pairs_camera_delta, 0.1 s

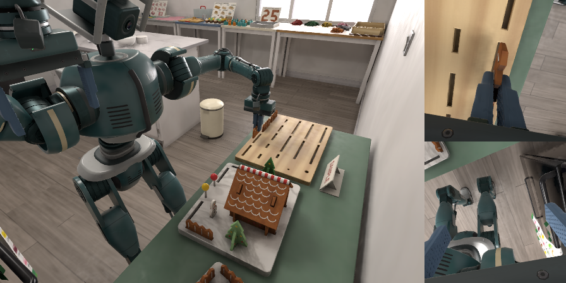R -257 -48 404, 1 83 55, -64 43 -64, 110. L 184 -57 983, 2 84 55, -85 -28 45, 6. Base. Camera 573, -1 -83 -55

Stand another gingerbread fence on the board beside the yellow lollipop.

R: position x=+0 y=+0 z=+0 | L: position x=-19 y=-11 z=-45 rotation rx=+0.3 ry=+0.0 rz=+0.1 grip=-6
